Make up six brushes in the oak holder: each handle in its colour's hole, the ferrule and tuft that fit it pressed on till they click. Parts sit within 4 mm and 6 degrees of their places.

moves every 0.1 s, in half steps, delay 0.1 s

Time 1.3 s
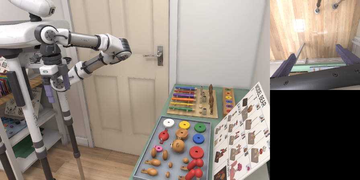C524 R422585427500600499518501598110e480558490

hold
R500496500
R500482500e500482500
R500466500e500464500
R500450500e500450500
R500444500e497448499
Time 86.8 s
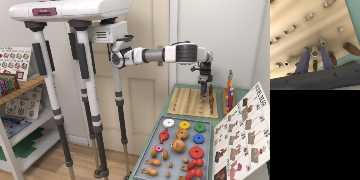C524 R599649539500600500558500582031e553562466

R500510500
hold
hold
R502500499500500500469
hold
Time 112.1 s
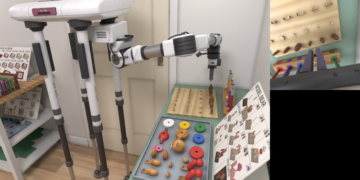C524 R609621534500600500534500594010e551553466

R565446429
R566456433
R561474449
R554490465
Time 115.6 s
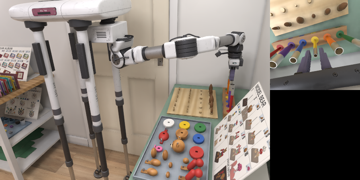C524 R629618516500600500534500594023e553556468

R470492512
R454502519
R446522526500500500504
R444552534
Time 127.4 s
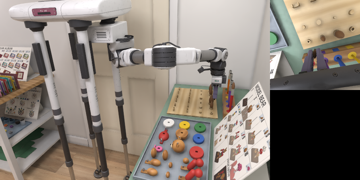C524 R600630493500600500535500594010e526557442

R550426559
R555434565
R558442570
R560444569
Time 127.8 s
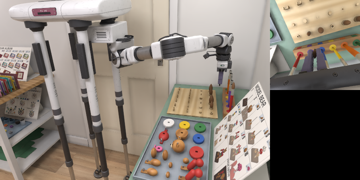C524 R610615505499600500535500594010e536551451

R561450562
R563458550
R559476527
R551494508
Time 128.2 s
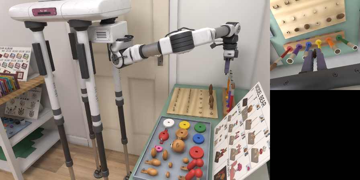C524 R622605517499600500535500594010e548548464

R534508495
R520510495
hold
hold
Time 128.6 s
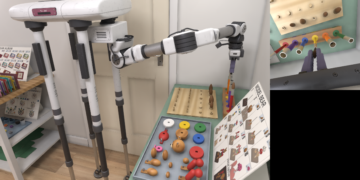C524 R629606517500600500535500594010e552550469

R500502500
hold
hold
hold
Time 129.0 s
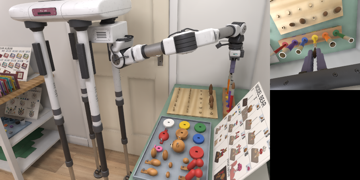C524 R629607517500600500535500594010e552550469

R500506500
R502512499498500501500
R502518499
R502518499498500501500
R500520500
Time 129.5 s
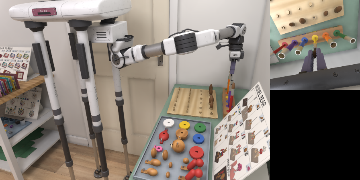C524 R629608517499600499535501594010e553551470

R500520500
R500520500
R502516499
R500510500
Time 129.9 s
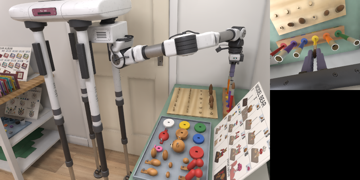C524 R629612516499600499535502594010e553553469

hold
hold
hold
R500504500501500502509
R500500500
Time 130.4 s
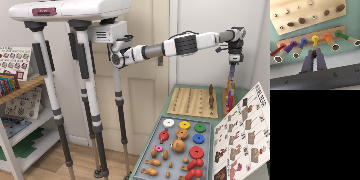C524 R629613516500600498535502594010e553553469

hold
R500500500500500500509
R500500500500500500509
R500500500500500500514
hold
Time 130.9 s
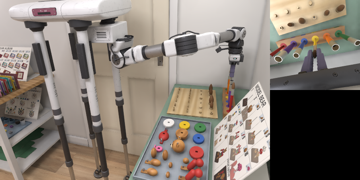C524 R629613516499600499535502594011e553553469

hold
hold
R498498501
R484494504
R468494509
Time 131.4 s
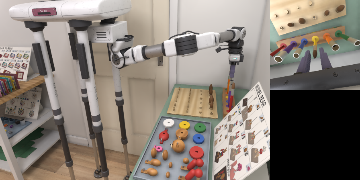C524 R629612517499600499535502594025e553553469

R450506510
R439526507500500500513
R432554497
R431578491502500499500
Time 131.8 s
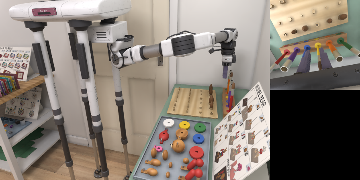C524 R618615518499600498535502594025e549552464

R433590487
R440586488
R457568492
R472550495502500499500
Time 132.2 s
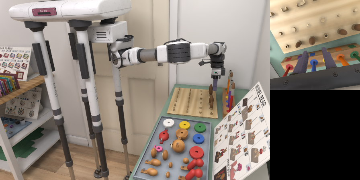C524 R605632516500600499535501594038e543557455

R487526498
hold
R500500500
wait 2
R502510499
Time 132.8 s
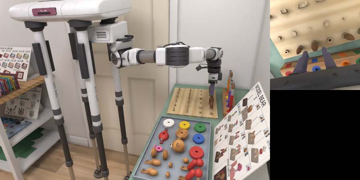C524 R603637515500600500535500594038e541560452

R502522499
R501536497
R501542497
R502546499
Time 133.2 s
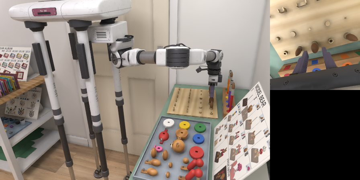C524 R603641515500600500535500594038e541562452

R501544502
R502534499
R500524500
R500512500
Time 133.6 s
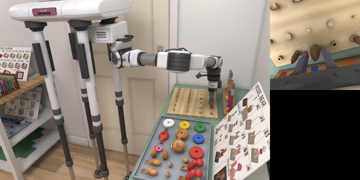C524 R603649515500600500534500594038e543566453

hold
hold
R499500498500500500462
hold
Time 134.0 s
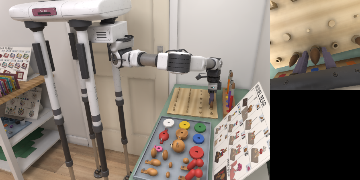C524 R603651515500600500534500594038e543567453

hold
hold
hold
hold
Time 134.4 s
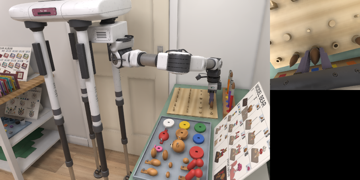C524 R603651515500600500534500594025e543567453

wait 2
R502484499
R502466499
R503442494
R503426489
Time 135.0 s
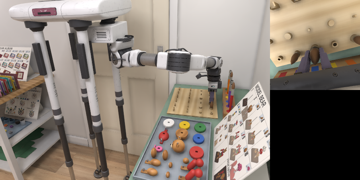C524 R604648515501600500534500594025e542566453

R507412480
R510404473
R513402463
R517404453
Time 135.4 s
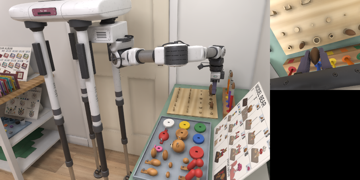C524 R605631511501600500535500594025e539557451

R521412444
R526418440
R532428438
R535442441
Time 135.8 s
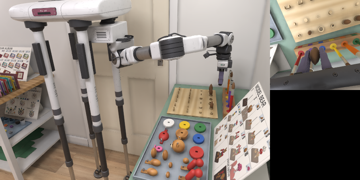C524 R609613501500600500535500594025e535550450

R541466454
R541488467
R532504484
R518510492
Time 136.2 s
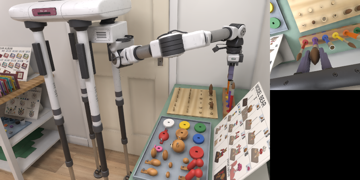C524 R617605491500600501535499594025e536549451

R507508496
hold
hold
hold
R501506502
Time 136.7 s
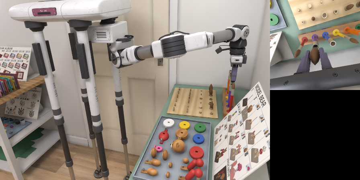C524 R619606490500600500535500594025e537550452

R502514503e504500502
R502520503
R501520502
R500522500
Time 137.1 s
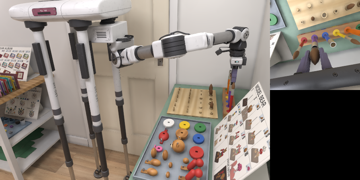C524 R619609490500600500535500594025e538550452

R500522500
R500520500
R500518500
R500512500
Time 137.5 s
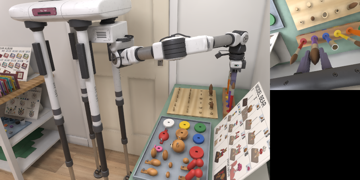C524 R619613490500600500535500594025e538552452

hold
hold
R502506499
R500502500501500502514
R500500500
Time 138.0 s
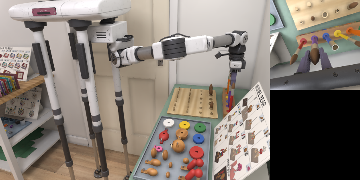C524 R619613490500600500535500594025e538552452

hold
hold
R498498501
R489494504
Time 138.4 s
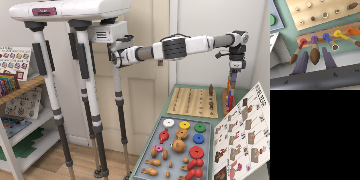C524 R619613490500600500535500594039e538552452

R474492510
R459498516
R450512521500500500491
R449538527
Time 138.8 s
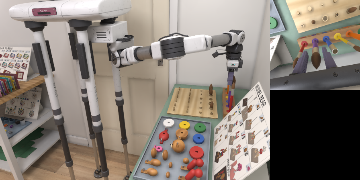C524 R615612492500600500535500594039e535551450

R451562528
R456578527
R461582524
R468580520
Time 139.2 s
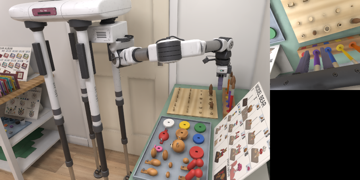C524 R605623498500600500535500594030e532554446

R477574516
R485556511
R491538505
R497520502
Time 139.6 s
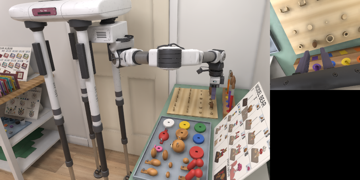C524 R600637501500600500535500594030e532560445

hold
hold
hold
R499512498
R499526498
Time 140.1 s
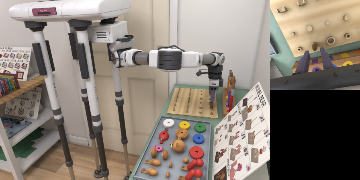C524 R599640501500600500535500594030e532561445

R499540498
R500546500
R500540500
R500530500
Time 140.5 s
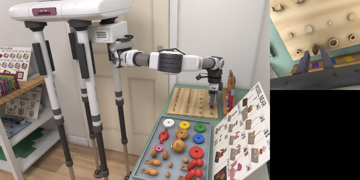C524 R599647501500600500535500594030e533565445

R500516500
hold
R500500500
R500498500500500500470
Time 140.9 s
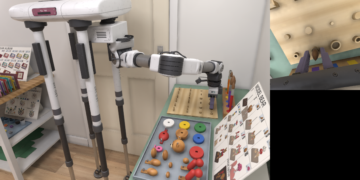C524 R599651501500600500534500594030e533567445

hold
R500500500
hold
hold
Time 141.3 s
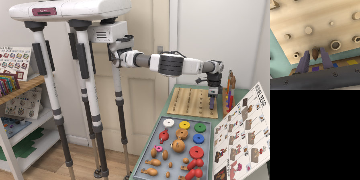C524 R599651501500600500534500594023e533567445

hold
hold
hold
R500482500
R502464503
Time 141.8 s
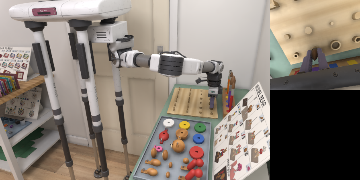C524 R599651501500600500534500594016e533567445

R510440513
R518424527
R530412541
R537408553
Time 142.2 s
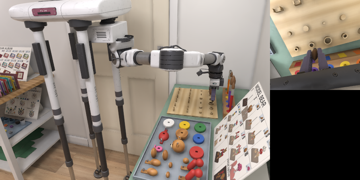C524 R601638504500600500535500594016e534562446

R545412564
R548418569
R555430577
R561440583
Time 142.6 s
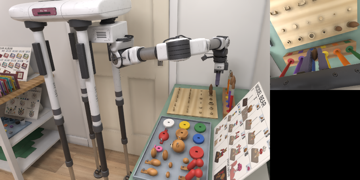C524 R611621517499600500535500594016e543554456

R564448588
R564452588
R565452583
R565458574
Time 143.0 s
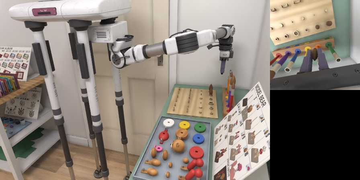C524 R623610534499600500535500594016e555551473

R565472550
R559488524
R546504504
R528510496
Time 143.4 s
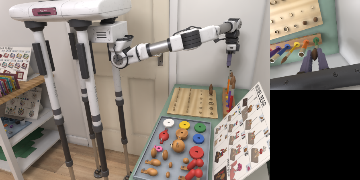C524 R636605543500600500535500594016e562551490

R511510496
hold
hold
hold
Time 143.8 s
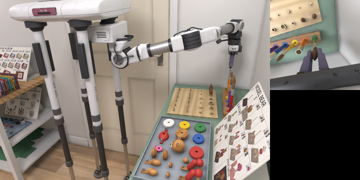C524 R638606543500600500535500594016e564553492

R503506501498500501500
R504510500
R504516500
R503518501498500501500
R501520502
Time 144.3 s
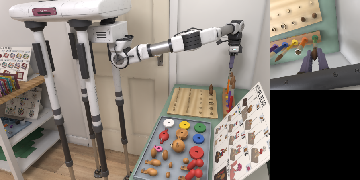C524 R639608543500600499535501594016e564554493

R501520502
R500520500
R500516500
R500510500
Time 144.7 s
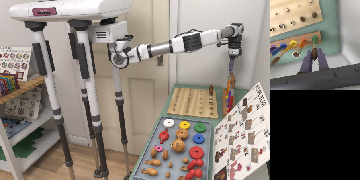C524 R639612543499600498535502594016e565556494

hold
hold
R500502500
R500500500501500502515
hold
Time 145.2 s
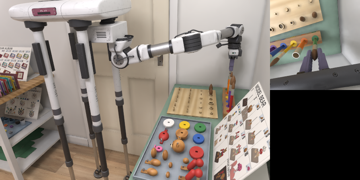C524 R639613543499600498535502594016e565556493

R499498503
hold
hold
R500500500
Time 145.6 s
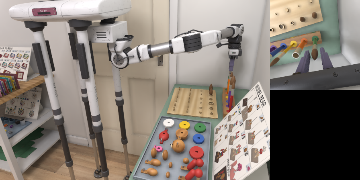C524 R639612543499600498535502594031e565556494

R498500501
R484496504
R467494512
R453504522
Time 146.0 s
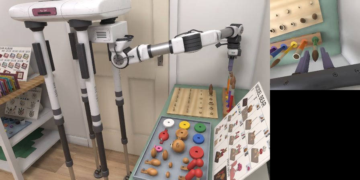C524 R636612544499600498535502594031e564555492

R445524529502500499505
R442556535
R443580537e498522480
R444592539e500526488
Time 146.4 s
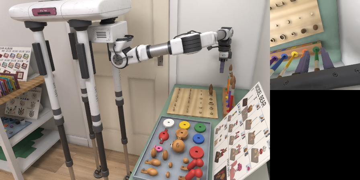C524 R626619550499600499535501594031e563556487

R449588536502500499500
R460572527
R474554519
R487530510
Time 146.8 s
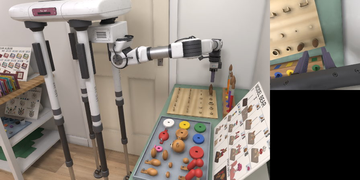C524 R617635556500600500535500594036e563561485

hold
hold
hold
hold
R503514501
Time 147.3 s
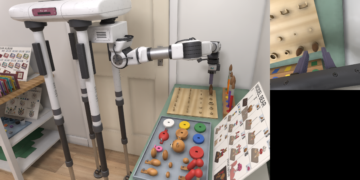C524 R616638557500600500535500594036e563563485

R504528500
R504544500
R503550498
R502548499
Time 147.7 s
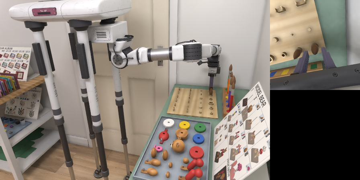C524 R616644557500600500534500594036e564565486

R502538499
R501520502
hold
hold
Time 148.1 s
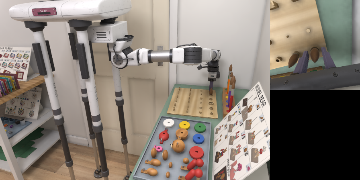C524 R617651556500600500534500594036e564570487

R500498500500500500465
hold
hold
hold
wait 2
